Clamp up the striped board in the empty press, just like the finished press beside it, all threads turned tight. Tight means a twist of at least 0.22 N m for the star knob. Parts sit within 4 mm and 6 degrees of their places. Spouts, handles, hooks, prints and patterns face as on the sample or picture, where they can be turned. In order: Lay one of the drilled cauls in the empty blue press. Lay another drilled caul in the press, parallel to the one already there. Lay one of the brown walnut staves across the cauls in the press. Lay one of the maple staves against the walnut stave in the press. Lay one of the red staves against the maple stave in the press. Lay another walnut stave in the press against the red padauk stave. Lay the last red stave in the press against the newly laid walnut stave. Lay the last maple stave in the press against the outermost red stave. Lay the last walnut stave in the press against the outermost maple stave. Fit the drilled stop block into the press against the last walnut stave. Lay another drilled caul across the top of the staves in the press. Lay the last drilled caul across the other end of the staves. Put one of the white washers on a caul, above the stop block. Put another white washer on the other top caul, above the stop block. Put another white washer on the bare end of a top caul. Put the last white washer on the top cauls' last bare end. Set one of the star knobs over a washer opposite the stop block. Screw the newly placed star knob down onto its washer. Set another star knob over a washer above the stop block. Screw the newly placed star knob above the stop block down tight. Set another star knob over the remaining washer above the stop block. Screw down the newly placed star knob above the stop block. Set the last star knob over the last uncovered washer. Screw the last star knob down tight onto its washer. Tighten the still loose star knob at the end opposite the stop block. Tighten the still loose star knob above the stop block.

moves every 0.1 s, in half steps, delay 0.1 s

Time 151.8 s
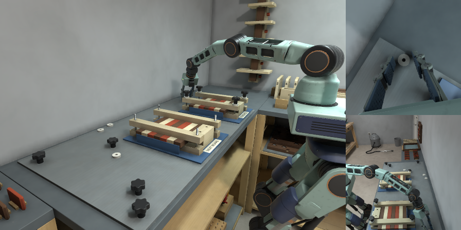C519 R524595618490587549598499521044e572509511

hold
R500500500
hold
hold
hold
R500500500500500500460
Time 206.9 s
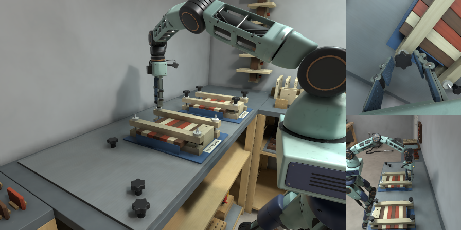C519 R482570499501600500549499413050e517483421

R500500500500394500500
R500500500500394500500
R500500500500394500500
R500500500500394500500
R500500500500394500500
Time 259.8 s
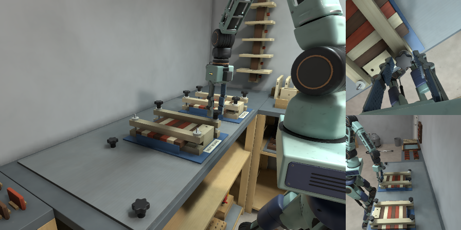C519 R543570460497600499574504567050e565436404

R500500500503394501500
R500500500503394501500
R502500499503396501500
R500500500503394503500
R500500500503392503500
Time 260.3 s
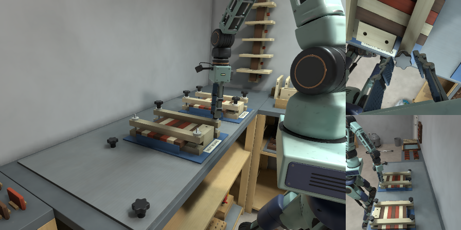C519 R543570460497600498483502599050e570436406

R500500500505394502500
R500500500504394500500
R500500500503394501500
R500500500503394501500
R500500500503394503500
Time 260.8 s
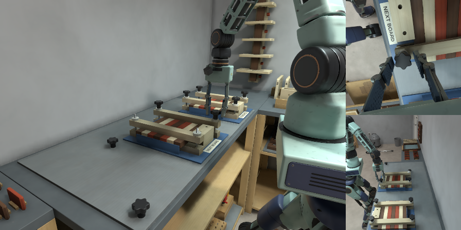C519 R543570460497600498408498538050e574437408

R500500500503394503500
R500500500503402501500e527504512
R500500500503440501500
R500500500500478500500
hold
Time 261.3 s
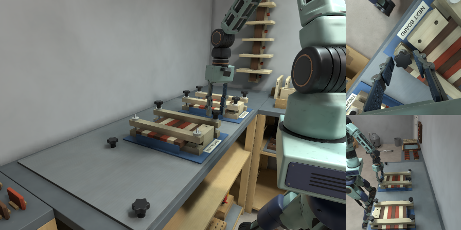C519 R543570460497600498408497462050e580437411

R500500500500500500500
hold
hold
R500500500500504500460
R500500500500510500460
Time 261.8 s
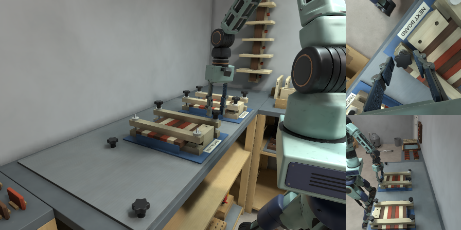C519 R543570460497600498407497463048e580437411

R500500500498524501460
R500500500498544501461
R500500500497572499500
R500502500497594497500
R500502500497602497500
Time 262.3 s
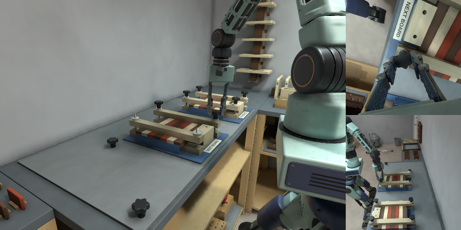C519 R543570460497600498400497505035e578437410

R498502501497608497500
R498500501495606498500
R498500501493606499500
R498500501493604499500
R498500501493606499500
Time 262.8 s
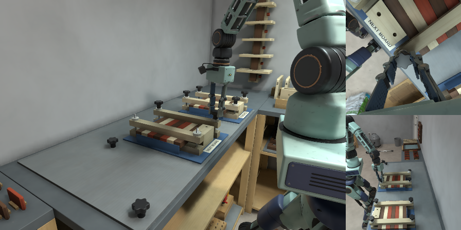C519 R543570460496600499451499587035e573436407

R498500501492608497500
R498500501493608499500
R498500501493608499500
R498500501491608499500
R498500501492606501500
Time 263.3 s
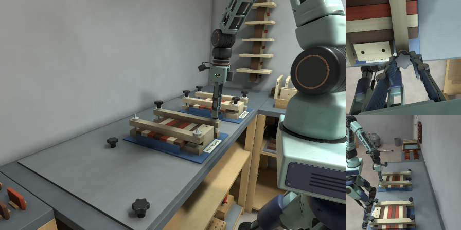C519 R543571460498600500556501583035e567436404

R498500501492608501500
R498502501492606501500
R498502501494606502500
R498502501494608502500
R498502501494608502500
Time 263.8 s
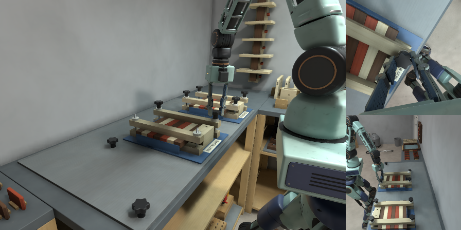C519 R543571460498600500600502506035e563436402

R498502501494606500500
R498502501494606500500
R498502501494606500500
R498502501494608500500
R498502501494606500500
